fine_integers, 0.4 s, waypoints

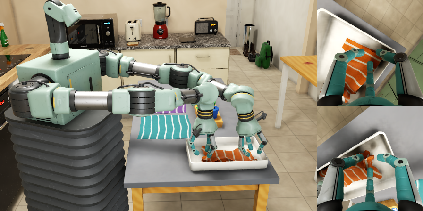R 552 121 58, 3 -7 -100, -79 60 -6, 38, tips 0 -27 147, 24 13 147, -23 13 146. L 725 207 49, 23 9 -97, 97 -14 21, 32, tips 0 24 147, 21 -12 147, -20 -12 147. Base. Camera 799 -933 739, -35 84 -41, 93 37 -3
55190,12110,5792,13910,-28080,1153,3792,0,-2697,14650,2351,1335,14657,-2337,1326,14634,72542,20661,4880,22846,20071,3550,3204,0,2443,14710,2053,-1212,14683,-2047,-1211,14680,0,0,0

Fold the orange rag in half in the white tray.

55220,12086,4965,13909,-28084,1151,3812,0,-2707,14649,2366,1332,14652,-2291,1334,14626,72459,20676,4175,22847,20073,3548,3226,0,2493,14673,2096,-1207,14691,-2032,-1214,14685,8,-14,-1
